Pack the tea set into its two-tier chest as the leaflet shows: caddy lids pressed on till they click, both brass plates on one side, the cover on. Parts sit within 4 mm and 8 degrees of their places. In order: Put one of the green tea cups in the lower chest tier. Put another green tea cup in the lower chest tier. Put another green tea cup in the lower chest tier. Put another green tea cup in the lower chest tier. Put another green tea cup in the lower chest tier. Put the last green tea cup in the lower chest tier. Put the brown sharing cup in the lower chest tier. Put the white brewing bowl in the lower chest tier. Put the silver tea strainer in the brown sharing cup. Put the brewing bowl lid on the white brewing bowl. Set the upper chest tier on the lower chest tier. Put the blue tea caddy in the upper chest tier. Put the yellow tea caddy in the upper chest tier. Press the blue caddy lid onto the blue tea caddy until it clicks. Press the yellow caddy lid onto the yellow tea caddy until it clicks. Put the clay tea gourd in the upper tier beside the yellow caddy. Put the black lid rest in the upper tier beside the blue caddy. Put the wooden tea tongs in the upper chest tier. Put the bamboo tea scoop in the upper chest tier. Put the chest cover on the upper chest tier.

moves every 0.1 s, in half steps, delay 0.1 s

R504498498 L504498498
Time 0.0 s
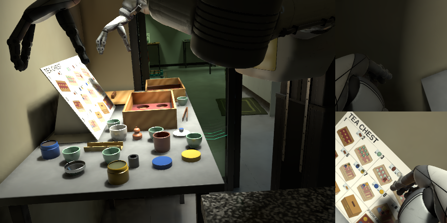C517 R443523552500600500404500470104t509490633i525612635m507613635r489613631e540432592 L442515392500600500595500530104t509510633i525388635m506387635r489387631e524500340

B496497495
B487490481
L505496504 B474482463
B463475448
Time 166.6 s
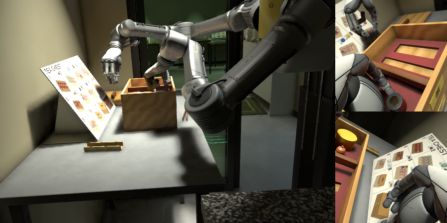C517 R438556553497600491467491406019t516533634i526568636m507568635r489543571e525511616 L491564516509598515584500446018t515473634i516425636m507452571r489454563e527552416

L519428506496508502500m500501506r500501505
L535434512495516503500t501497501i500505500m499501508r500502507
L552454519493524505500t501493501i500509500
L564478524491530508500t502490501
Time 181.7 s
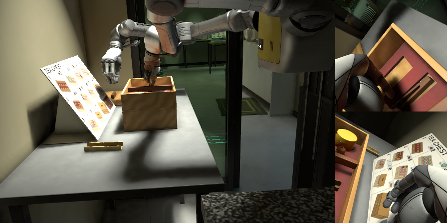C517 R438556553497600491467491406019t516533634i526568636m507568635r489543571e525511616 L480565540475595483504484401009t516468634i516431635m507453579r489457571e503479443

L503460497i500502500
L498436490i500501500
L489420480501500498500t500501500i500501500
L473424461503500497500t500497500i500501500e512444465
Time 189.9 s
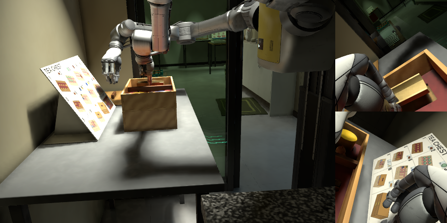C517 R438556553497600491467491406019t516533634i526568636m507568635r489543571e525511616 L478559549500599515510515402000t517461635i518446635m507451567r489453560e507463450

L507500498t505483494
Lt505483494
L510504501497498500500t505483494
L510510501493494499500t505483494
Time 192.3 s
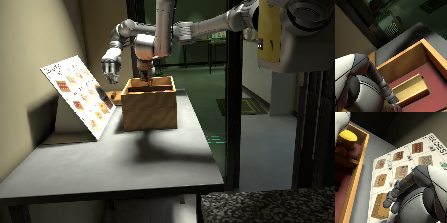C517 R438556553497600491467491406019t516533634i526568636m507568635r489543571e525511616 L478566549500600508516508402000t516463635i518446635m507451567r489453560e513456466

Li499497501
Lt500503500i499492502m500500501
Lt499507499i498486500m500501506r500502505
Lt499506500i498487500r500503507
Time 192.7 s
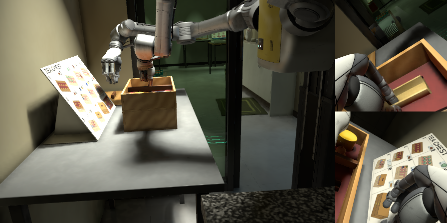C517 R438556553497600491467491406019t516533634i526568636m507568635r489543571e525511616 L478566549500600508516508402000t516464634i518444636m507451568r489453560e513456466

Lt499502500i499494499m500500506r500502508
Lt500498500m500499504r500501506
Li500502500m500500502r500500504
Lt500497500m500500502
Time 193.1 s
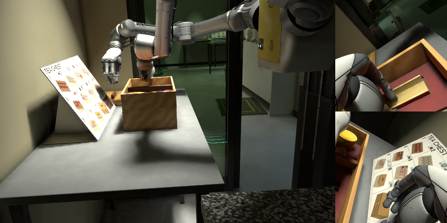C517 R438556553497600491467491406019t516533634i526568636m507568635r489543571e525511616 L478566549500600508516508402009t515468634i517433636m507452575r489456569e513456466

Lm500500502
Lt500498500r500500501
Lt500498500m500500502
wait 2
Lm500501501
L508500497
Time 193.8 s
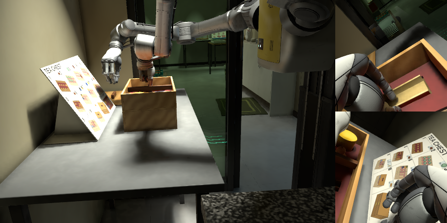C517 R438556553497600491467491406019t516533634i526568636m507568635r489543571e525511616 L478566549500600508516508402005t516465634i517435636m507452579r489456571e513456466

L510500495m499501501
L511500496
Lm500500501
hold
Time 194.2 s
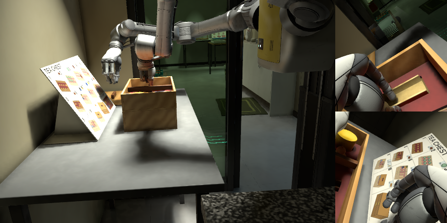C517 R438556553497600491467491406019t516533634i526568636m507568635r489543571e525511616 L479566549500600508516508402004t516464634i517435636m506453580r489456571e514454468

hold
R499488507502506501500t500499500i500502500m500502500 L505476497e489504470
R499482520502512501500t499495500i500505500m500505500 L504452493e485498444
R494486537502522504500t499494500i500506500m500506500 L497432479502498501500
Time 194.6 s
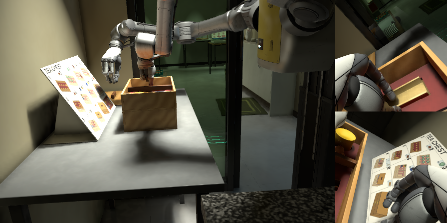C517 R438554555496600492463491407023t515531634i526570636m507570635r489543571e526510618 L479561549500600508516508402004t516464634i517435636m507453580r489456571e513452464

R491500553503530505500i500505500 L489432458502496501500e471514384
R487510560503536505500 L477446432500494500500e466536362
R486516565505538504500 L465466409501494498500e472546362
R486518565506538505500 L458482399501494498500e482548378
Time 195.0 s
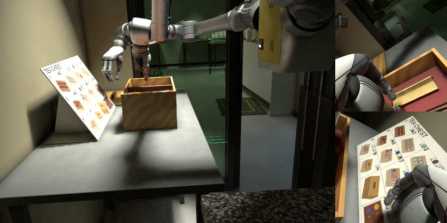C517 R435556566492600495445492417032t515527634i526575636m507575635r489543571e531509623 L474551539499600508519508402004t516464634i517435636m507453580r489456571e510452447

R485518566506538505500 L455490397500494500500e491546391
R486520568506538505500 L457496397500492500500e497546400
R485520566506538505500 L456496398500492500500e502542409
R486520565506538505500 L455496397498492499500e505546415
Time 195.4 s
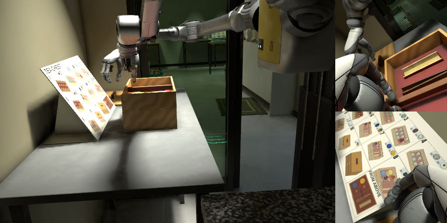C517 R431560583489599503422493438032t515527634i526575636m507575635r489543571e538510629 L462549515498600509525509404004t516464634i517435636m507453580r489456571e509461418

R486520565507538504500 L453496398498492499500e509544423
R486522565509538502500 L452496397500492500500e511540433
R483520565507538504500 L452496397500494500500
R483520565507538504500 L455498397500494500500
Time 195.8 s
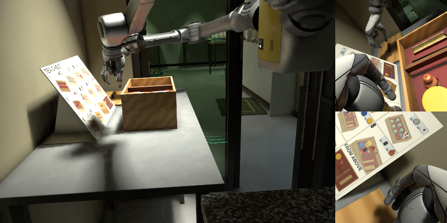C517 R427565597489599510408494461032t515527634i526575636m507575635r489543571e540513630 L451548493498600509530509405004t516464634i517435636m507453580r489456571e512468402

R483520565509538502500 L455500400499492502500
R483520565510538501500 L457512404499492502500e510536464
R485522563507536501500 L462524416500494500500e504538477
R488524550507528501500 L475534444500496500500
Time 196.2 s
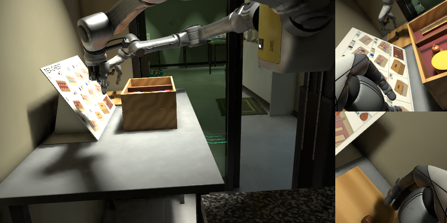C517 R424569610492598517401495484032t515527634i526575636m507575635r489543571e539516628 L443550475497600509534509406004t516464634i517435636m507453580r489456571e515474393

R493522536506520500500 L488538471
R498514517504512501500 L496526489
hold
hold
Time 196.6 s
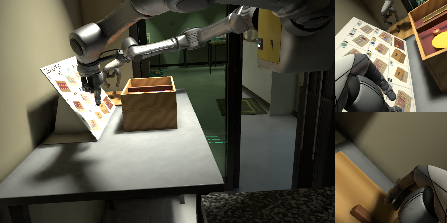C517 R422573617494598521400495497032t515527634i526575636m507575635r489543571e538519626 L440557469497600508535509407004t516464634i517435636m507453580r489456571e515480391

hold
L504498498500498500500
hold
R501506498
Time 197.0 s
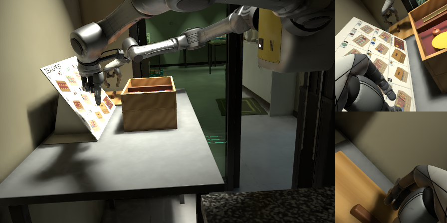C517 R422573617494598521400494497032t515527634i526575636m507575635r489543571e538519626 L440556469497600508536509407004t516464634i517435636m507453580r489456571e515479391

R501520498
R503538500
R501550498500500500500
R501548498t501506500i500495500m500496500
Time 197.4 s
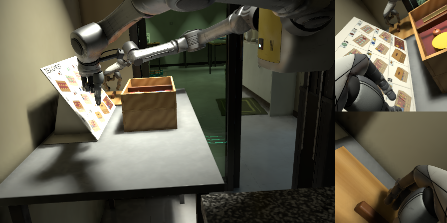C517 R422579617494598521400495497032t515527634i526575636m507575635r489543571e538521625 L440556469497600508536509407004t516464634i517435636m507453580r489456571e515479391

R503536500t501507500i500494500m500495500
R504520498t501507500i500494500m500495500
Rt501505500i500494500m500495500
R503498497t501505500i500494500m500495500
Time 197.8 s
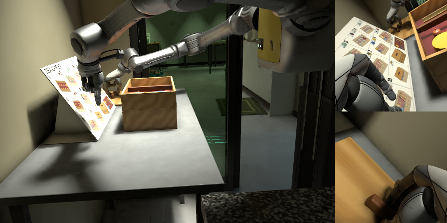C517 R422586617494598521400495497018t516534634i526568636m507569635r489543571e537526622 L440556470497600508536509407004t516464634i517435636m507453580r489456571e515479391

Rt501504500i500494500m500495500
Ri500498500m500494500 L501498498
Rt500503499i499496499m500498499
Rt501510497i499494498m499496498r500501498
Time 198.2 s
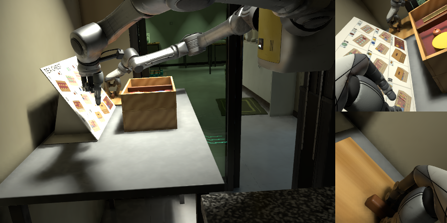C517 R422586617494598521400495497013t516536635i526565636m507565636r489543571e537526622 L440556469497600508536509407004t516464634i517435636m507453580r489456571e515479391

Rt502517494i498491496m499494496r500500497
Rt502518493i498490496m499492496r500500497
Rt502518494r500500497
Rt501517494i499490497r500500497
Rt501517495r500500497
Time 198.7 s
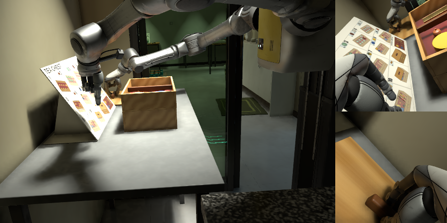C517 R422587617494598521400495497011t516537634i525564635m506565635r489543567e537526622 L440556470497600508536509407004t516464634i517435636m507453580r489456571e515479391

Rt501517495r500501497
R503494497t501517495r500501497
Rt501517494r500501497
Rt501517494r500501497
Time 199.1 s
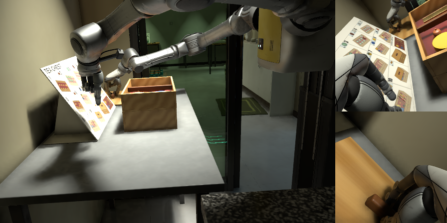C517 R422586617494598521400495497011t516537634i526564636m506565635r489544564e537526622 L440556470497600508536509407004t516464634i517435636m507453580r489456571e515479391

Rt501518494
Rt501517494r500501499
R503492497t501517494r500502499
R503478497t501517494
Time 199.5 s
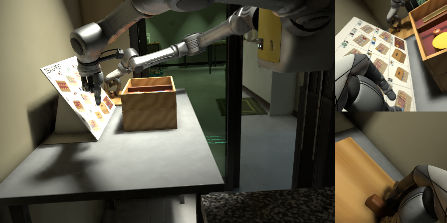C517 R422586617494598521400495497011t516537634i526564636m506565635r489546561e537526623 L440556470497600508536509407004t516464634i517435636m507453580r489456571e515479391

R504458498t501517494i498489497
R507430501t501518494
R514408502t501518494
R527398505t501518494e515446532
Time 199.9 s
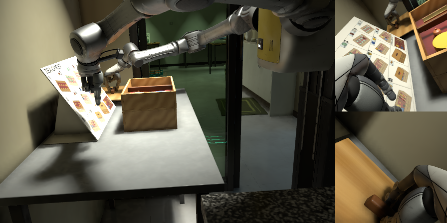C517 R423574617494598521400494497011t516537634i527564636m506565635r489547560e539520626 L440556470497600508536509407004t516464634i517435636m507453580r489456571e515479391

R543404506t501518494i497490496e521444537
R557412505t501518494
R567420500t501518494
R577430488t501518494
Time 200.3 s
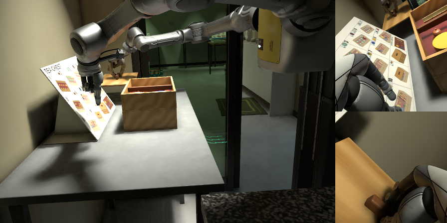C517 R432559618493598521400494497011t516537634i526564636m506565635r489547560e545512633 L440556470497600508536509407004t516464634i517435636m507453580r489456571e515479391

R580440472t501518494m500493497
R575446454t501518494
R566454436t500518494
R556460424t500518494
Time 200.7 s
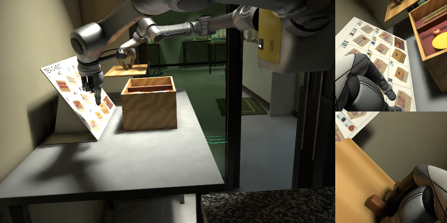C517 R449546610493598521400494497011t516537634i525564636m507565635r489547560e557502642 L440556470497600508536509407004t516464634i517435636m507453580r489456571e515480391

R548466414t500518494
R542468409t500518494e474494488
R539470407t500518494
R536474404t500518494
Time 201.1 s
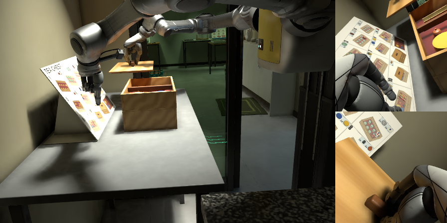C517 R458540592493598521400494497011t516537634i525564636m507565635r489547560e554501640 L440556470497600508536509407004t516464634i517435636m507453580r489456571e515480391

R533476401t500518494
R530480402t500518494
R530484402t500518494
R531486400t500518494
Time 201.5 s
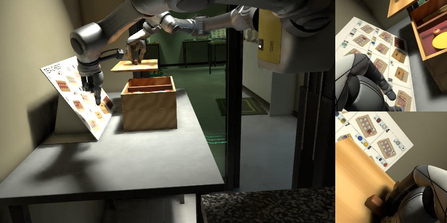C517 R463537574494598521400494497011t516537634i525564636m507565635r489547560e547504636 L440556470497600508536509407004t516464634i517435636m507453580r489456571e515480391

R533488401t500518494
R536492401t500518494
R534496403t500518494e436518436
R536502404t500518494e439516433
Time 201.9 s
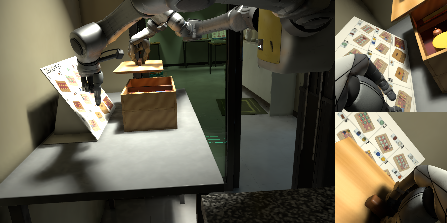C517 R470536551494598521400494497011t516537634i525564636m507565635r489547560e531509622 L440556469497600508536509407004t516464634i517435636m507453580r489456571e515480391

R536506404t499518494e440504432
R537514405t499518494e443478437
R536520412t499518494e448454444
R530528436t499518494e463464457
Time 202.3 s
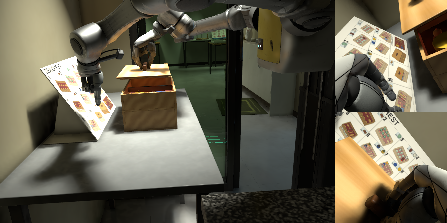C517 R477540532494598521400494497011t516537634i525564636m507565635r489547560e519506609 L440556469497600508536509407004t516464634i517435636m507453580r489456571e515479391

R520530462t499518494e480490472
R512520484t499518494
Rt499518494
Rt499518494
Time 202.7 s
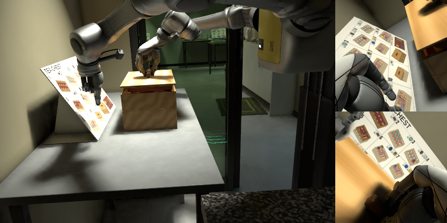C517 R480545526494598521400495497011t516537634i525564636m507565635r489547560e516505605 L440556469497600508536509407004t516464634i517435636m507453580r489456571e515480391

Rt499518494m500493498
Rt499518494
Rt499518494
Rt499518494
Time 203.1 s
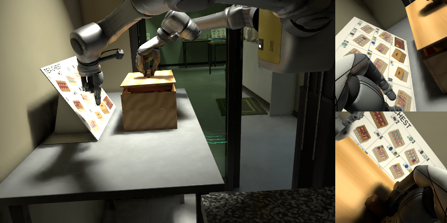C517 R480545526494598521400495497011t516537634i525564636m507565636r489547560e516505606 L440556469497600508536509407004t516464634i517435636m507453580r489456571e515480391

R502498501t499518494m499493497
Rt499518494
Rt499518494
Rt499518494
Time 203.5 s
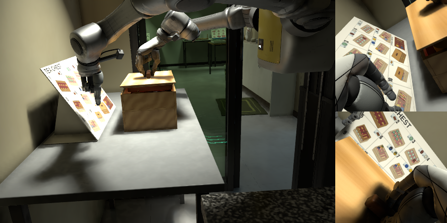C517 R480545527494598521400495497011t516537634i525564636m507565636r489547560e516505606 L440556469497600508536509407004t516464634i517435636m507453580r489456571e515480391

Rt498518494
R503504500502500501500t498518494
R503518500504500501500t498518494
R503526500504500501500t498518494
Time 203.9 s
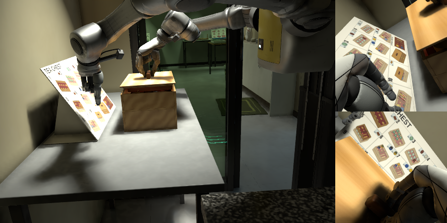C517 R480546527494597522400494497011t516537634i525564636m507565636r489547560e516505606 L440556469497600508536509407004t516464634i517435636m507453580r489456571e515480391

R503524500t498518494
R503514500t498518494
Rt498518494
Rt498518494
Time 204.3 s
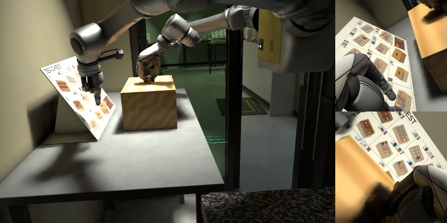C517 R480551527493597523400494497011t516537634i525564636m507564636r489547560e516509605 L440556469497600508536509407004t516464634i517435636m507453580r489456571e515480391

Rt498518494
Rt498518494
R502498501t499509497i499495498m500496498
Rt500501500i500500501m500499500
Rt500499500i500501500m500501500
Rm500501500
R503498500t500500499i500501499m500501499
Rt500499500i500501500m500501500
